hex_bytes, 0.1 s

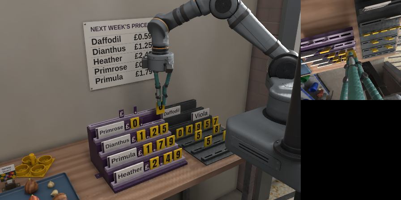R 33 400 1019, 0 100 0, 48 0 88, 11. Base. Camera 623, -1 36 93, 100 2 0

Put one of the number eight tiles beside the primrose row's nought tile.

89479D7FF800800800FF3800800800
